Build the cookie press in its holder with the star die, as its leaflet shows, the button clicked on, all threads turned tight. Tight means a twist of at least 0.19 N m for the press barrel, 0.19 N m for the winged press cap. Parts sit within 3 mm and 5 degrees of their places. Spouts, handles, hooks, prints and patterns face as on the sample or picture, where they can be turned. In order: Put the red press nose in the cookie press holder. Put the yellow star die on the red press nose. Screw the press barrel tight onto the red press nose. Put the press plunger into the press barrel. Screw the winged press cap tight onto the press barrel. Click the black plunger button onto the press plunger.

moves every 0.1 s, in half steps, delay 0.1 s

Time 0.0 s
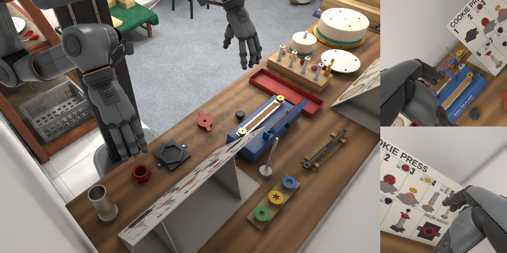C550 R461630354500600500550500414096t517487622i529606624m506607625r482607621e375622407 L533637439500600501450499587096t517513622i529394623m506393625r482393621e514552541

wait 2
Rr501490501
Rr504458495
Rr505436468
Rr504446448
Rr501474452
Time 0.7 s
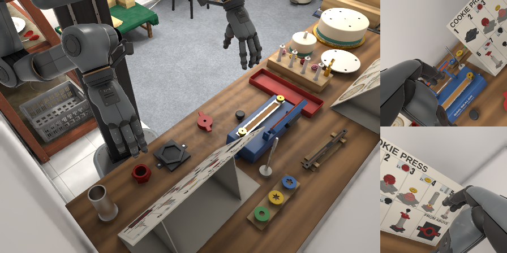C550 R461630354500600500550500414096t517487622i529606624m506607625r486566616e375622407 L533637438500600501450499587096t517513622i529394623m506393625r482393621e514552541

hold
Rr500500492
Rr500500497
R496510504t500506502i499494501m500494500e488500497
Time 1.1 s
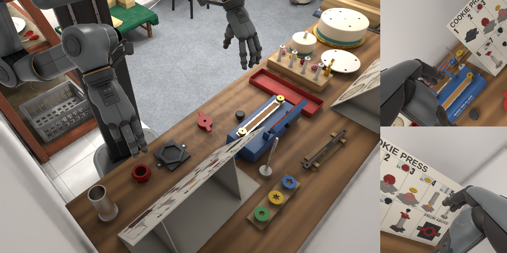C550 R461630354500600500550500414096t517487622i529606624m506607625r487540568e375622407 L533637438500600501450499587096t517513622i529394623m506393625r482393621e514552541

R493528513500502500500t500511502i499489501m500488500e476500502
R488552521500506500500t500512502i499489501m500488500e468504521
R485576528500508500500t500506500i500495500m500495500e464508538
R483592532500510500500t500503500i500496500m500495500e464508544
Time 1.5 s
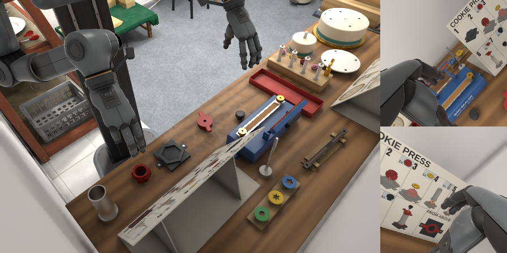C550 R460636357500600500548500412083t517497624i528596625m506597625r487540567e370623409 L534637438500600501450499587096t517513622i529394623m506393625r482393621e514552541

R483598532500514500500t500502500e468506545
R485604530500516500500t500505500e476502543
R488606525500518500500t500521501i499491501m500491500r500500498e486502538
R490606521500518500500t500501500i500498500m500498500r500500501e495502531
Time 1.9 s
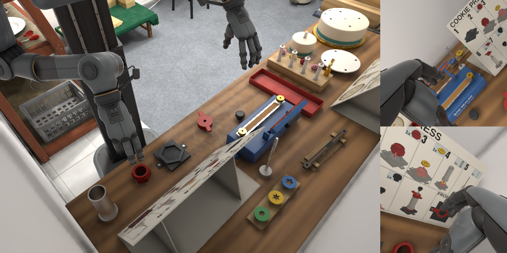C550 R456658363500600500539500408075t517501624i528592625m506592625r487540567e363624419 L533637439500600501450499587096t517513622i529394623m506393625r482393621e514552541

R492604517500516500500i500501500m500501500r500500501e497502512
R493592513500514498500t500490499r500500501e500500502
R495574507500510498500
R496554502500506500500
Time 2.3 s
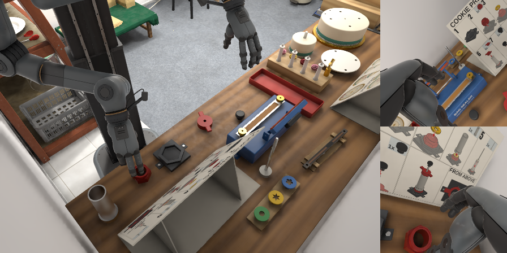C550 R454680367500600500528500404071t517503624i528591625m506591625r487540567e363624422 L534637439500600501450499587096t517513622i529394623m506393625r482393621e514552541

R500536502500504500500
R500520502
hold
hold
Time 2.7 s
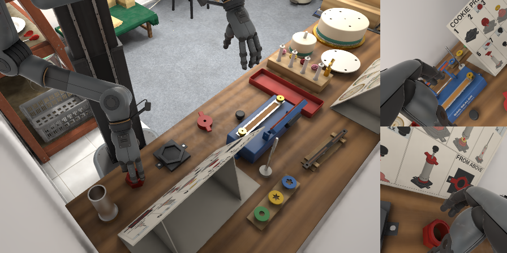C550 R454689368500600500524500403073t517502624i528591625m506592625r487540567e365624423 L534637439500600501450499587096t517513622i529394623m506393625r482393621e514552541

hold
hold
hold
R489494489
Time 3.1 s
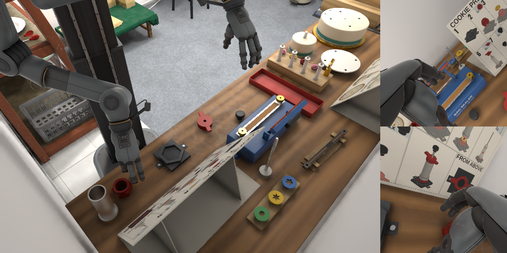C550 R454689368500600500524500403073t517502624i528591625m506592625r487540567e365624423 L533637438500600501450499587096t517513622i529394623m506393625r482393621e514552541

R478490476500498500500
R464488463500494500500
R453488456500492500500
R456494460502490500500
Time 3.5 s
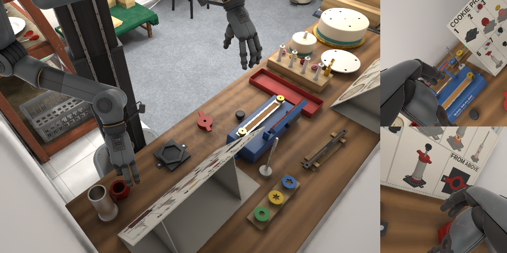C550 R449688363500600500526500404073t517501624i528591625m506592625r487540567e361624421 L534637439500600501450499587096t517513622i529394623m506393625r482393621e514552541

R465502467500488500500e463490476
R480510478500488500500
R489514489500492500500
R496510496
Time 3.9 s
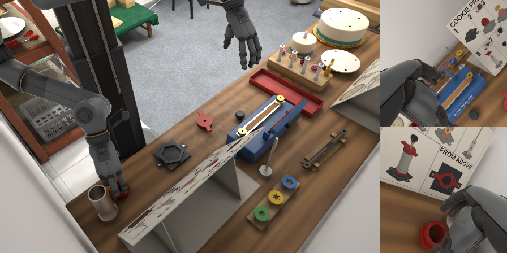C550 R442688356500600500535500406074t517501624i528591625m506592625r487540567e353622417 L533637438500600501450499587096t517513622i529394623m506393625r482393621e514552541

hold
R500500500
hold
R500502498t500502500i500498500m500497500
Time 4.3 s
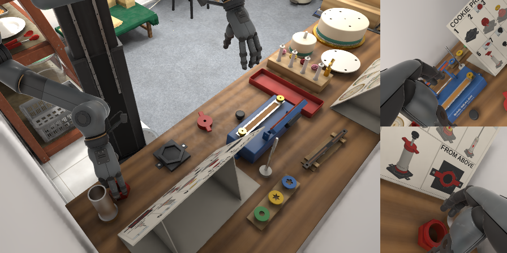C550 R441689355500600500536500407074t517501624i528591625m506592625r487540567e353621416 L534637439500600501450499587096t517513622i529394623m506393625r482393621e514552541

R495512494500502500500t500504500i500499500
R493522489t501520500i499491500m500490499r500500498
R495532492500502500500t500501500i500501500m500499500r500499500
R498536498t501516499i499491500m500492499r500500499
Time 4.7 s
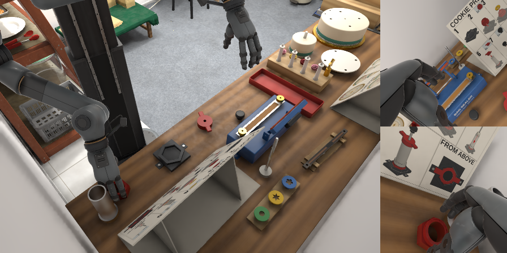C550 R440693353500600500535500406058t517511624i527587625m506586624r487540566e353622416 L534637439500600501450499587096t517513622i529394623m506393625r482393621e514552541

R500530500t499491499i500503499m500504500r500500501
R500520500
R498512500t499489500i500505500m500506501
hold
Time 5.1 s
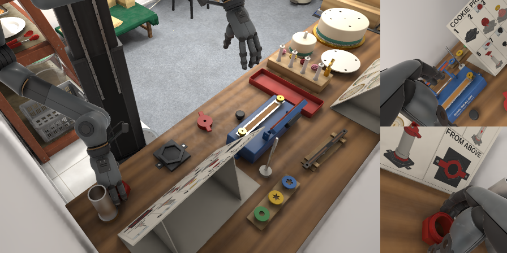C550 R440699353500600500534500406064t517507624i527588624m506588624r487540566e356622416 L534637439500600501450499587096t517513622i529394623m506393625r482393621e514552541

Rt500499500
R500498500
Rt500502500i500498500m500497500
Rt500505500i500496500m500495500
hold
Rt500504500i500496500m500495500
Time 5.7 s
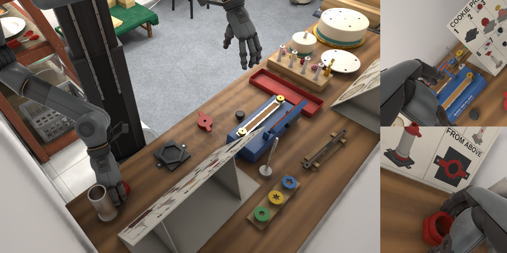C550 R440699353500600500534500406065t516506624i527588625m506587625r487540567e356622416 L534637439500600501450499587096t517513622i529394623m506393625r482393621e514552541

Rt500504500i500496500m500495500
Rt500504500i500496500m500495500
Rt500504500i500496500m500495500
Rt500499500i500496500m500499500
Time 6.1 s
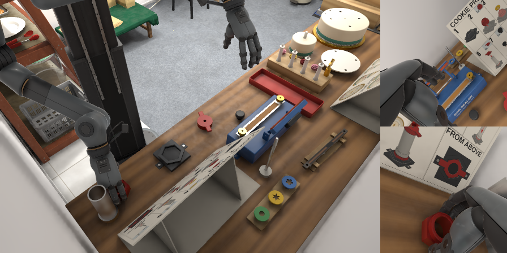C550 R440699353500600500534500406055t517511624i527583625m506582625r487540567e356622416 L534637438500600501450499587096t517513622i529394623m506393625r482393621e514552541

Ri500495500
Rt501504500i500499500m500497499
Rt501513499i500497499m500494498r500500498
Rt502521498i500494499m500491498r500500497
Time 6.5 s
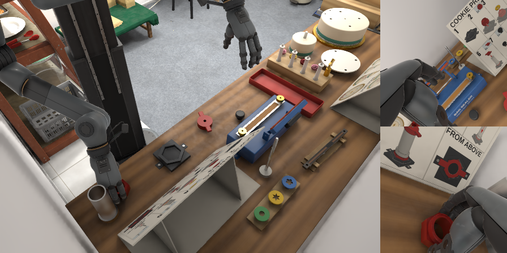C550 R440699353500600500534500406053t517510624i527580625m506580625r487540567e356622416 L534637439500600501450499587096t517513622i529394623m506393625r482393621e514552541

R500498500i499492499m500491498
R502490500t501520497i499490499m500489498r500500497
R504478502r500500497
R513462509
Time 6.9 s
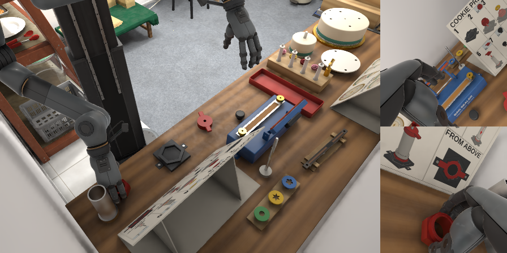C550 R440697353500600500534500406051t517513624i527580625m506580624r487540563e355622416 L534637438500600501450499587096t517513622i529394623m506393625r482393621e514552541

R528450519500498500500r500500497
R548450541500492500500e510502503
R566458560500484500500e518504502
R577472571500474500500r500501497e526504499
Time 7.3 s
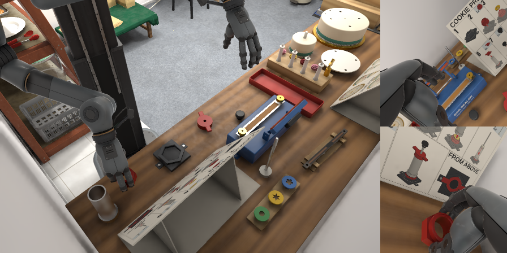C550 R448687360500600500538500408051t517513624i527580625m506579625r487540560e356622417 L533637438500600501450499587096t517513622i529394623m506393625r482393621e514552541

R582486574500464500500e527504493
R580496574502452500500e524502481
R577504571502440500500e521498466
R566510562500432498500r500502499e517492450
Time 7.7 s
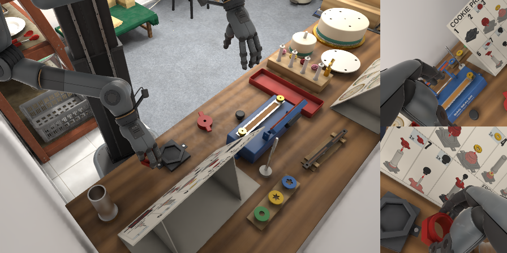C550 R466685377500600500565500424051t517513624i527580625m506579625r487541557e362623416 L534637439500600501450499587096t517513622i529394623m506393625r482393621e514552541

R553516549500432498500e514486440
R535518533502442500500
R524516520502454500500
R513516511502468498500
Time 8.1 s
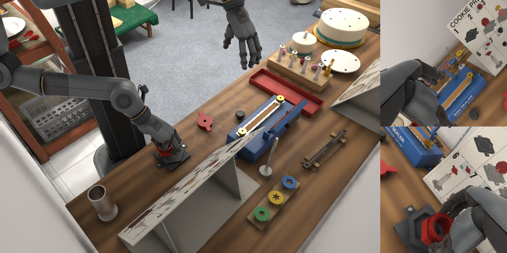C550 R476688386500600499592500462051t517513624i527580625m506579625r486543556e366621404 L534637438500600501450499587096t517513622i529394623m506393625r482393621e514552541

R505514506502480498500
R500508502500490500500
hold
hold
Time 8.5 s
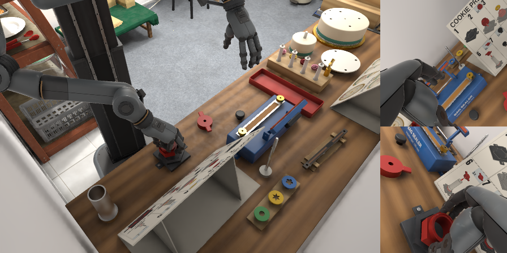C550 R478691388500600499597500474051t517513624i527580625m506579625r486543556e368619398 L534637438500600501450499587096t517513622i529394623m506393625r482393621e514552541

R508506495500498500500
R513512493500494502500
R512516495
R504520500
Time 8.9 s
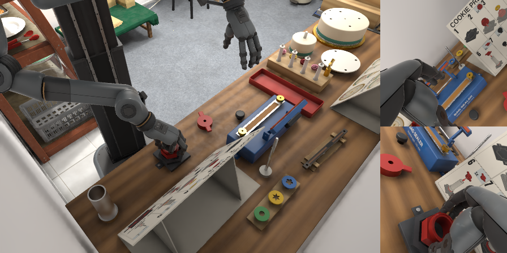C550 R480692387499600499597501477051t517513624i527580625m506579625r486543556e370619397 L533637439500600501450499587096t517513622i529394623m506393625r482393621e514552541

R500518502
R500514500
R500508500
hold
